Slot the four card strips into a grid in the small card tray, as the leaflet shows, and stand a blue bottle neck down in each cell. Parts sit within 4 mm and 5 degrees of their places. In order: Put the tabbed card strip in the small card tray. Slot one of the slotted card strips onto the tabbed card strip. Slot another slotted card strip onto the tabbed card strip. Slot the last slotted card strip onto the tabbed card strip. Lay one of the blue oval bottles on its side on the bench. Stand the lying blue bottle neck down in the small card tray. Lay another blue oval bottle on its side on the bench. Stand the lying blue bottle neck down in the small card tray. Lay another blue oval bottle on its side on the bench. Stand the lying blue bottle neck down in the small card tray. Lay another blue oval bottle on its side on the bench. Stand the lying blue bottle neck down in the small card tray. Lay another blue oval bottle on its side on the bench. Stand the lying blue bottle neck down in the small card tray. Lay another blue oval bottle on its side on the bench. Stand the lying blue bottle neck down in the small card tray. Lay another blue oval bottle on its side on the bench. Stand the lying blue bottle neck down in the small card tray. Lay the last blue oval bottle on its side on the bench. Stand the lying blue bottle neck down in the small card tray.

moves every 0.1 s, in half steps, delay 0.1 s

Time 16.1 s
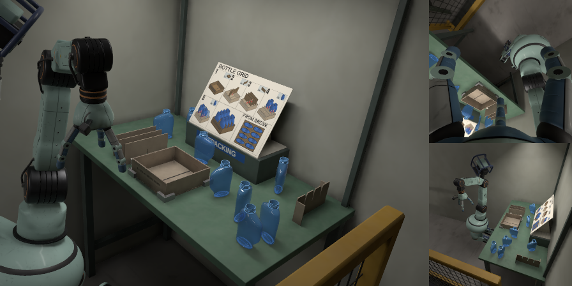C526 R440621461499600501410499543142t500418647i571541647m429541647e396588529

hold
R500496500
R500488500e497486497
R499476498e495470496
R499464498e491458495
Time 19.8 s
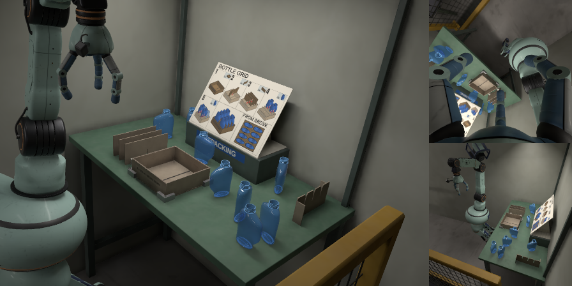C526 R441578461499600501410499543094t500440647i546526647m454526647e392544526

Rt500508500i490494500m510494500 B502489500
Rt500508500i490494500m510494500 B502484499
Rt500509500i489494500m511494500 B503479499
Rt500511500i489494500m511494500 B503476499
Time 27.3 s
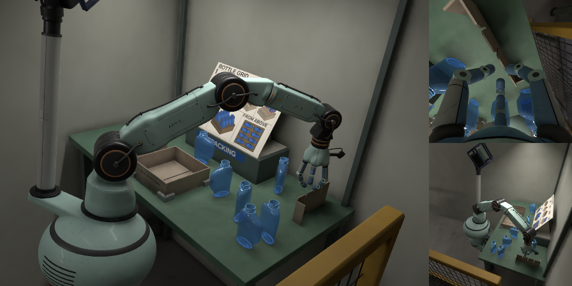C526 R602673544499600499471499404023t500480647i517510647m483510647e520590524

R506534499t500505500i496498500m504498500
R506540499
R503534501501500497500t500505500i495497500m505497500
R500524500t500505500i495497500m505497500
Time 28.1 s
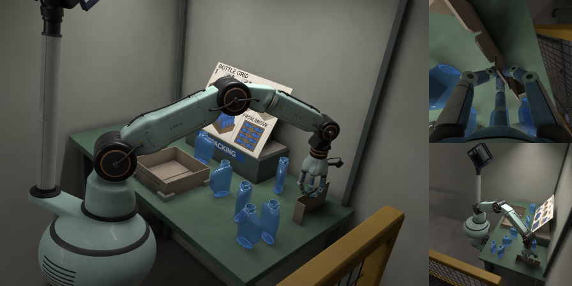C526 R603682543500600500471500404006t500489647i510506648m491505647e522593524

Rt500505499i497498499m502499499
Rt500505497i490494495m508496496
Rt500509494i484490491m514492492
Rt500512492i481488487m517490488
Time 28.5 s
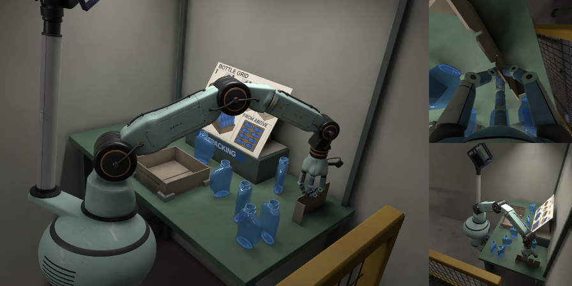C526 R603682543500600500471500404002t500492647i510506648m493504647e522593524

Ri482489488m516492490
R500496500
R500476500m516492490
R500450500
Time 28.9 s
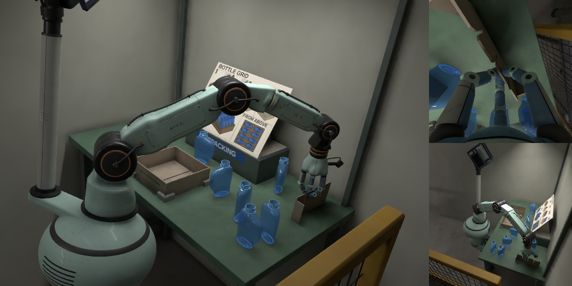C526 R603681543499600500471500404000t500493646i509505647m494502646e522593524

R496420500
R486400503500498500500
R470392511498494501500
R451390518498486501500
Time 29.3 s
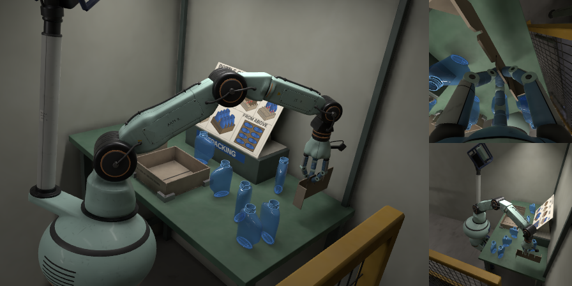C526 R601663544500600500472500404000t500493646i509505647m494502646e518586523

R429400524501468502500
R416410529501450502500
R405424534498432501500
R397434536498420501500
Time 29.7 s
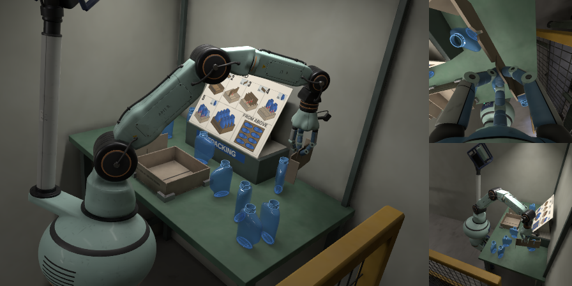C526 R585642549500600500500500400000t500493646i509505647m494502646e505571524

R392446539499418503500
R387456542499420503500
R387466542499422503500
R382472542501422502500
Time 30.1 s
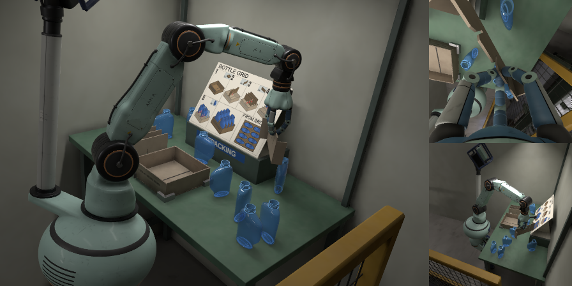C526 R562631558501600499557499418000t500493646i509505647m494502646e485557524

R382482542501426502500
R379490543499426503500
R379498543499424503500
R381506544499424503500
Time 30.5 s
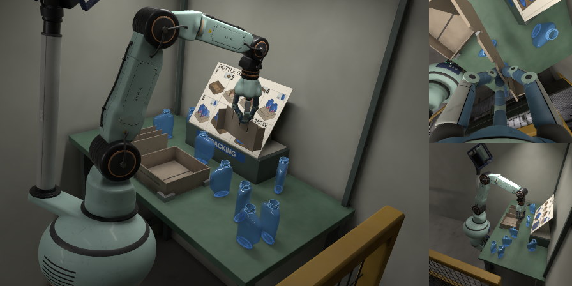C526 R536627567501600499592499460000t500493646i509505647m494502646e466549520

R381516544499422503500
R380524542499418503500
R387532542501416502500
R392540539502414504500
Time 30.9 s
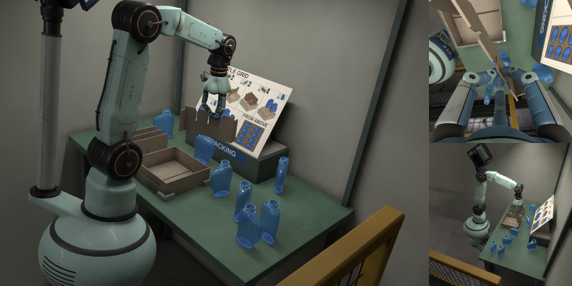C526 R510631576501600498598499519000t500493646i509505647m494502646e455546514

R404546535500414504500
R415552532499414503500
R429556527501412502500
R442558523501412502500
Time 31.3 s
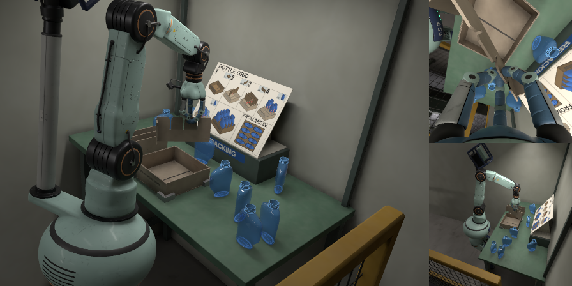C526 R491641583501600499567500574000t500493646i509505647m494502646e452545513

R456558515501420502500
R468556512501428502500
R481548507501448502500
R491540505500466500500
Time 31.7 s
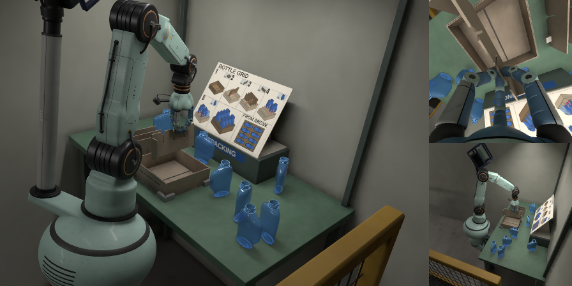C526 R482653586501600499517501599000t500493646i509505647m494502646e453546516

R498524501500482500500
R500512500500492500500
hold
hold
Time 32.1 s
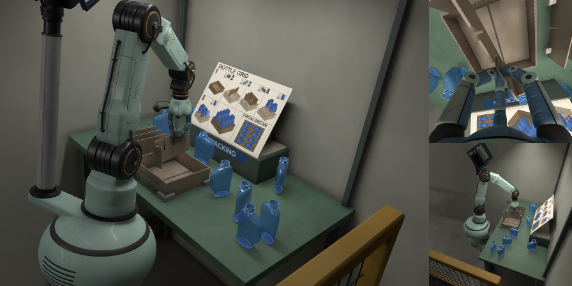C526 R481658586501600499504501600000t500493646i509505647m494502646e454547519

R498500501501500502500
hold
hold
hold
R501508497502496504500
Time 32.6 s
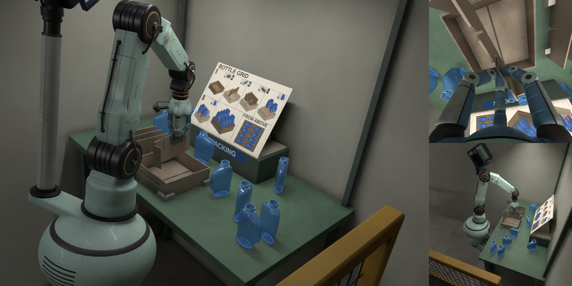C526 R481658586500600499504501600000t500493646i509505647m494502646e454547519

R501518497503492510500
R502530499502494508500
R501540502503496505500
R500544500
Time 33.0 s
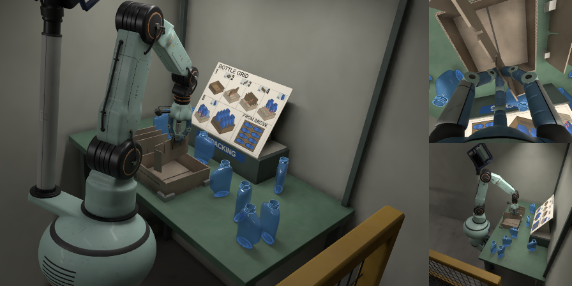C526 R481663586495600501500499600000t500493646i509505647m494502646e455547522

R499546498
R499546498
R500544500
R500542500
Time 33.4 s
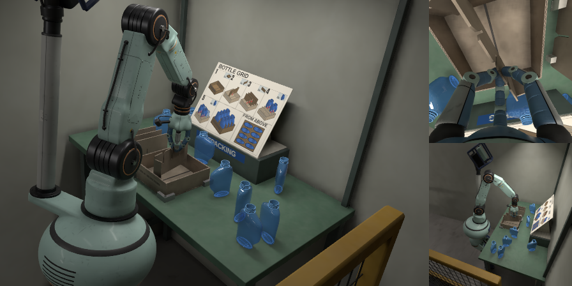C526 R481673586494600501500499600000t500493646i509505647m494502646e458549527

R501538502
R500528500
R500518500500502500500
R502510499500508500500
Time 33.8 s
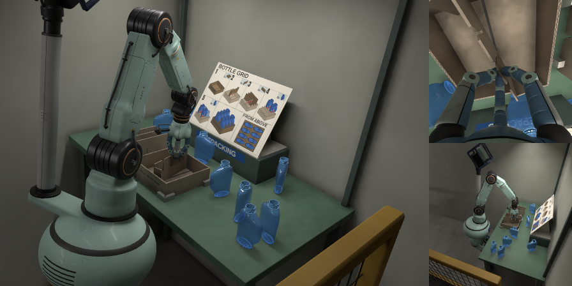C526 R481680586494600501500499600000t500493646i509505647m494502646e460552532

R501504497500516500500
R503500496500524500500
R504502496500528500500
R504502496500524500500
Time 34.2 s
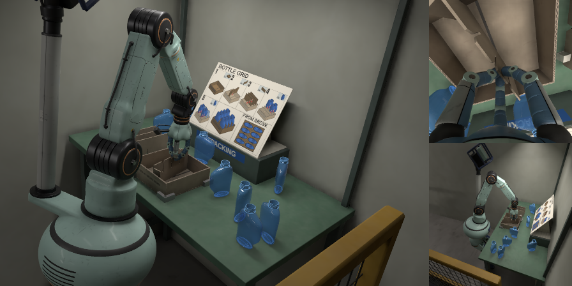C526 R482681585494600502513499599000t500493646i509505647m494502646e461552533

R503502496500516500500
R501502497500508500500
hold
hold
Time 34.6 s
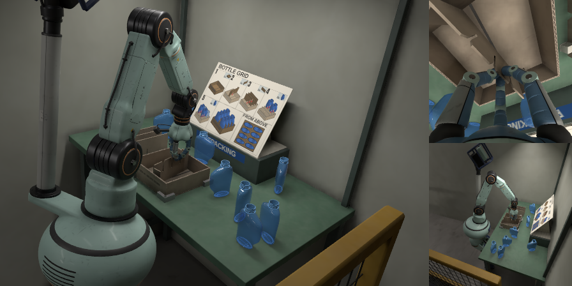C526 R482681585494600503524498597000t500493646i510505647m495503646e461552532

Rm514492490
Rt500506496i487494492m508495494
Rt500495499i499500497m497502498
Rt500488501i506505499m489507501
Rt500488501i508505500m489507501
Rt500490501i508505500m490507502
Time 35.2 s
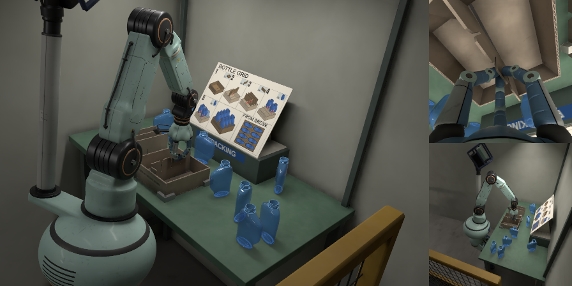C526 R482681585494600503524499597007t500488645i511506646m492504645e461552532

Rt500497501i504502501m495503501
hold
Rt500501500
Ri499500500
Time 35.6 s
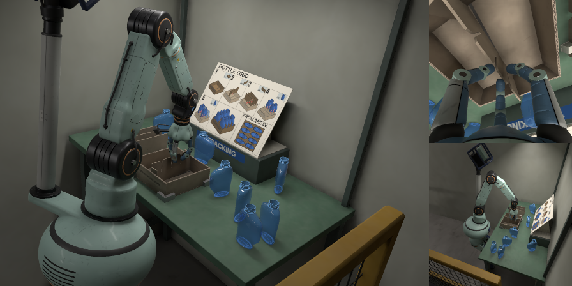C526 R482681585495600503523499597025t500480647i518510647m482510647e461552532

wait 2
R500498500497498495500t500505500i495497500m504498500
R498496501493496490500
R496496502494496492500t500505500i495497500m504497500
Rt500505500i495497500m504497500
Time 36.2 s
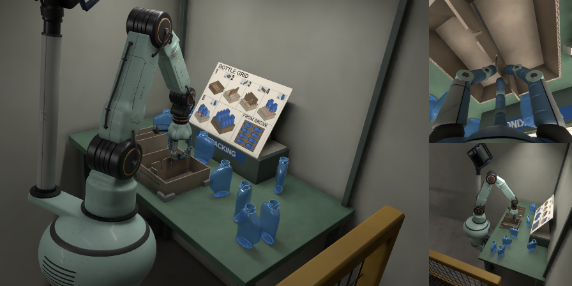C526 R482681585499600500522501598017t500484647i514508647m485509647e460552533

R500500500499500498500t500505500i495497500m504497500
Rt500505500i495497500m505498500
Rt500505500i495497499m505498500
Rt500506500i499499499m505497500
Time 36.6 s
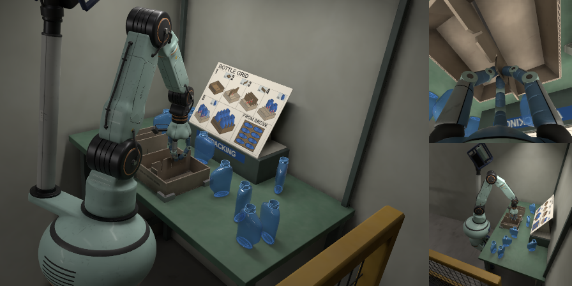C526 R482680585500600499521501598007t500489647i510506648m490506647e460552533

Rt500506500m501500500
Rt500505497i491495495m506497496
Rt500509494i485491492m512494492
Rt500512491i480488487m516491488
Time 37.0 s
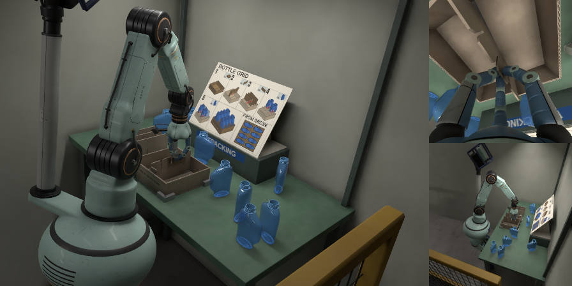C526 R482681585500600499521501598002t500493647i510506647m492504646e460552533

Ri482488488m515492490
R500496500t500511493m514493491
R500494500499500498500t500511494m514494492
R500496500498502496500m514493491
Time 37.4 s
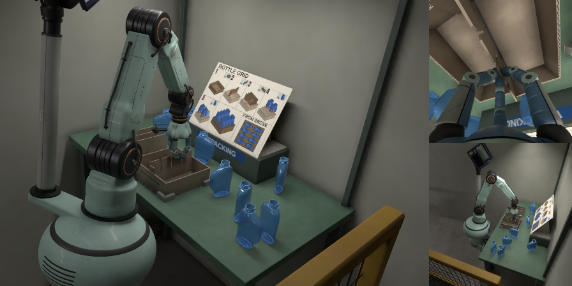C526 R482680585500600499521501598000t500493646i508506647m493502645e460552533

R497498499498502496500
R497500499498502496500
R499502498498502496500
hold
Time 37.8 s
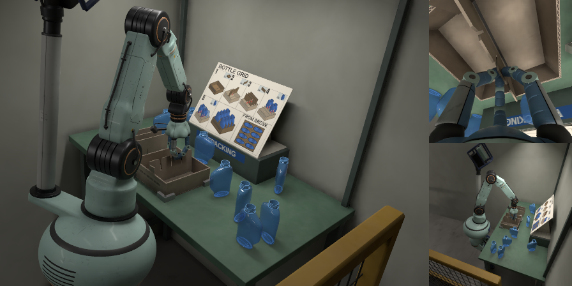C526 R482680585503600498523502597000t500493646i508505647m493502645e459552532

R500502500
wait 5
Rt500505497i491494495m508496496
Rt500499500i499500500m501500500
Rt500498500i502501500m498501500
Rt500496500i503502500m497502500
